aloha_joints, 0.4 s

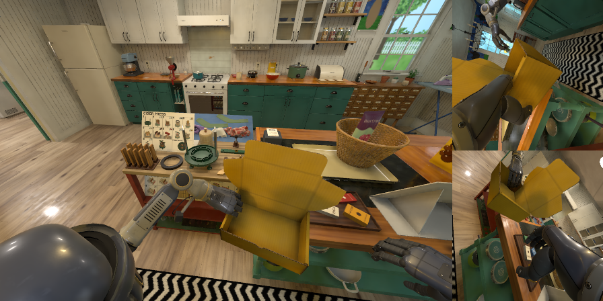R joints 90 49 -70 113 89 -77 -58, 423 -268 193, 37 9 -92, 41 88 25, 56, tips 15 11 124, 21 82 125, 4 82 125, -13 83 122, -27 85 109. L joints 76 40 -75 105 85 -77 -88, 446 169 123, 46 -21 -86, 10 98 -18, 3, tips 11 -37 121, 21 -56 124, 4 -55 126, -12 -55 121, -29 -58 110. Torso joints 638. Base. Head 26 36. Camera 111 35 661, 73 35 -58, 43 -90 0
[1.326, 0.693, -1.314, 1.824, 1.487, -1.337, -1.538, 0.03, 0.011, -0.037, 0.121, 0.021, -0.056, 0.124, 0.004, -0.055, 0.126, -0.012, -0.055, 0.121, -0.029, -0.058, 0.110, 1.579, 0.852, -1.214, 1.980, 1.545, -1.346, -1.011, 0.58, 0.015, 0.011, 0.124, 0.021, 0.082, 0.125, 0.004, 0.082, 0.125, -0.013, 0.083, 0.122, -0.027, 0.085, 0.109, 0.638, 0.000, 0.000, 0.000, 0.448, 0.620]

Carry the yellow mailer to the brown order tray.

[1.334, 0.691, -1.314, 1.825, 1.493, -1.341, -1.544, 0.00, 0.012, -0.059, 0.112, 0.020, -0.044, 0.118, 0.005, -0.045, 0.121, -0.011, -0.049, 0.118, -0.029, -0.057, 0.110, 1.582, 0.851, -1.215, 1.989, 1.543, -1.346, -1.006, 0.59, 0.015, 0.011, 0.124, 0.021, 0.082, 0.125, 0.004, 0.082, 0.125, -0.013, 0.083, 0.122, -0.027, 0.085, 0.109, 0.638, 0.058, -0.079, 0.196, 0.448, 0.620]
